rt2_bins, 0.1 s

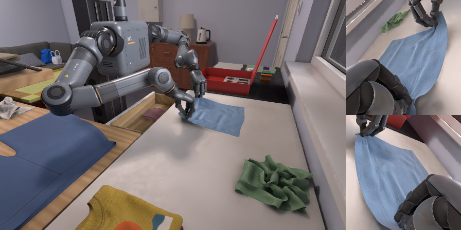R 440 -157 803, 3 4 -100, 76 65 4, 0, tips 15 52 118, 24 52 123, 6 58 126, -13 50 121. L 432 85 805, 4 -6 -100, -72 69 -7, 0, tips 16 -51 119, 24 -56 124, 6 -58 125, -13 -52 121. Base. Camera 670 -877 1199, -32 82 -47, 93 37 0

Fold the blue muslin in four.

0 128 128 125 128 128 128 255 128 128 128 128 128 128 128 128 128 128 128 128 128 128 125 128 128 127 255 128 128 128 128 128 128 128 128 128 128 128 128 128 128 128
